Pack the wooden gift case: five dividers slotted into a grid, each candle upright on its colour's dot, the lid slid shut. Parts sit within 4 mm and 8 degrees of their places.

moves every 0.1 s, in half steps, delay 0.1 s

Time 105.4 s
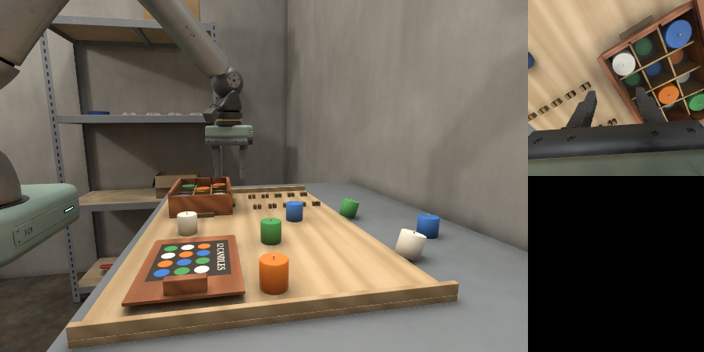C509 R479529424500600500403500525056e418412390

R590504446500488498500
R590504446500488498500
R590504444500488500500
R586508449500488500500
R581516454498490498500
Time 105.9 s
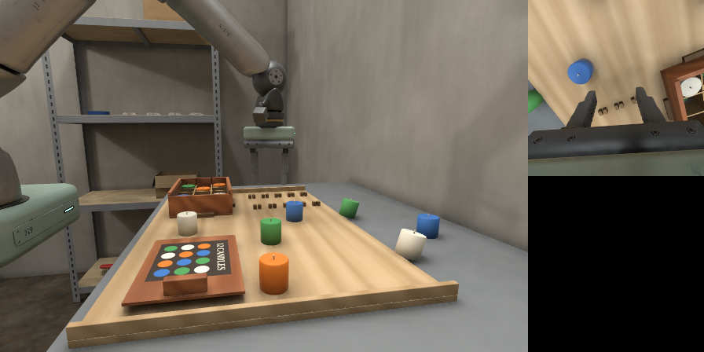C509 R504531409500600501401500513056e432421383

R560522464498494498500
R535524477
R515518490
hold
R500502500
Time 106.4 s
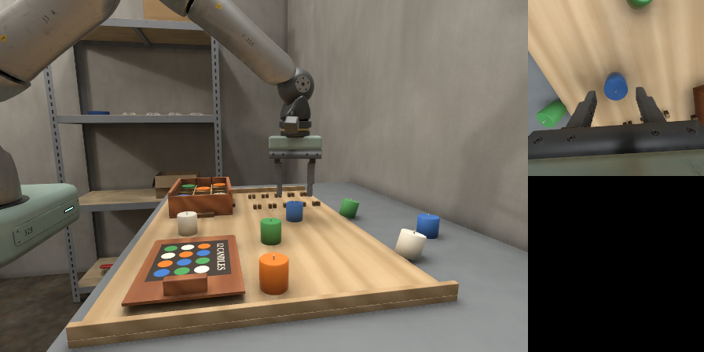C509 R515536402500600500400500510056e442429380

hold
hold
R500510500
R500518500
R500524500
R500522500
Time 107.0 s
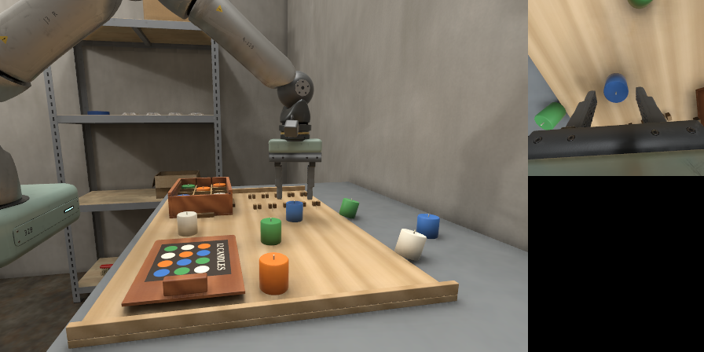C509 R516538402500600500400500510056e442430380

hold
R500504500
R500500500500500500460
R500500500500500500460
R500500500500500500462
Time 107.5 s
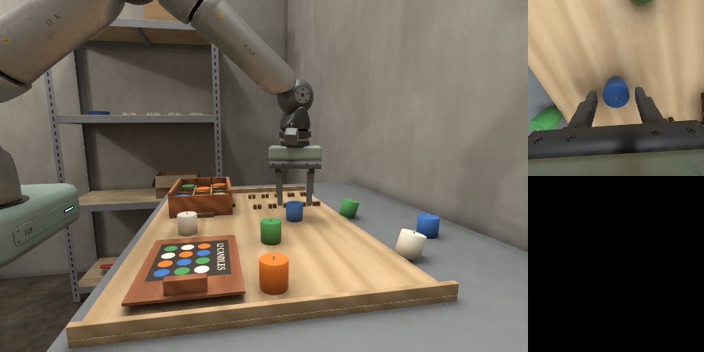C509 R516541402500600500400500510038e443432380

hold
R500498500
R500486500
R498468502
R491442505
R479424509
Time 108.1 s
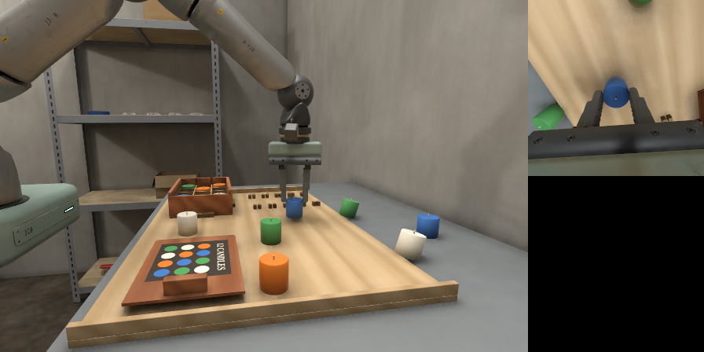C509 R515538402500600500400500510037e442430380

R452430520
R427446531
R410466540e433446514
R403484543e434452516
R399496543
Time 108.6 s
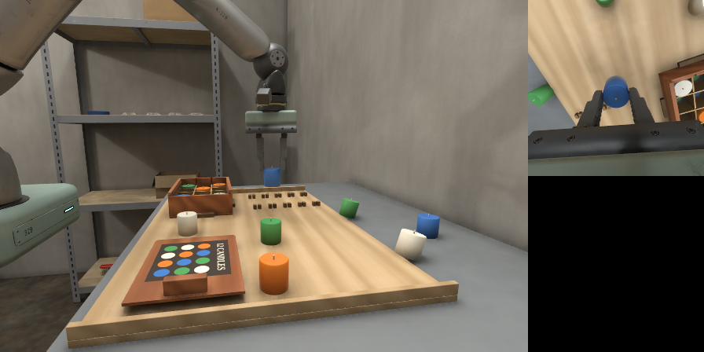C509 R500522409501600500400501510037e427416382

R399500543
R399500543
R399500543
R405502542
R414506539
